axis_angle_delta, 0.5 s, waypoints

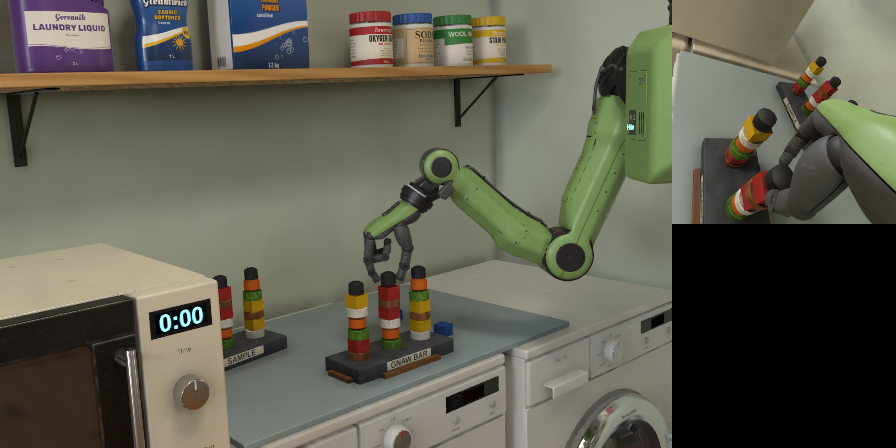R 531 -138 181, 0 0 -100, 100 6 0, 18, tips 15 24 124, 16 68 125, 7 45 69, -10 42 61. Base. Camera 587 1205 508, 3 -99 -17, -100 -2 -5

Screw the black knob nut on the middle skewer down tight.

position: 0.0 0.0 0.0; rotation: -0.74 0.39 -0.54 0.1; gripper: 0.1; thumb: -1.3 1.3 0.0; index: 1.3 -1.2 -0.1; middle: 0.0 0.0 0.0; ring: 0.0 0.0 0.0
base: 0.0 0.0 0.0
